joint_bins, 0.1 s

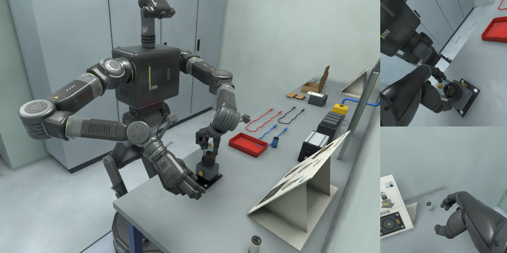R joints 51 72 -58 112 -140 42 -74, 537 -306 1050, 42 59 -69, 81 -59 -1, 48, tips 15 15 124, 24 78 125, 6 78 125, -10 40 66, -22 39 60. L joints 85 -15 -94 41 109 -115 -144, 417 -67 1001, 1 0 -100, 91 -41 0, 56, tips 15 -11 124, 24 -82 126, 6 -83 125, -10 -41 66, -21 -39 60. Torso joints 375. Base. Camera 844 -752 1516, -55 70 -46, 77 64 6

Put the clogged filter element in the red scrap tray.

128 128 128 128 128 128 128 127 128 128 128 128 128 128 128 128 128 128 128 128 128 128 128 127 128 129 126 129 128 130 136 128 124 128 128 131 128 128 131 128 128 128 128 128 128 128 128 128 128 128
